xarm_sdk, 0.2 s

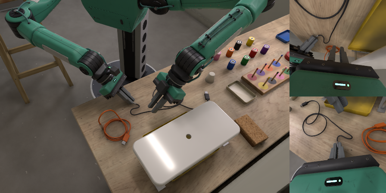R 523 315 17, -3 73 -68, 100 3 -2, 4. L 550 423 67, 46 -34 -82, 59 81 -1, 14. Camera 956 550 664, -58 -23 -78, -41 91 3
right.set_servo_cartesian([522.8, 315.1, 16.6, -178.7, -47.2, 90.7])
right.set_gripper_position(33)
left.set_servo_cartesian([550.2, 422.6, 67.4, -179.6, 35.4, 144.1])
left.set_gripper_position(110)

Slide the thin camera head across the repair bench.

right.set_servo_cartesian([522.8, 315.2, 16.7, -178.8, -47.2, 90.7])
right.set_gripper_position(2)
left.set_servo_cartesian([551.7, 419.4, 66.0, -179.5, 35.3, 143.6])
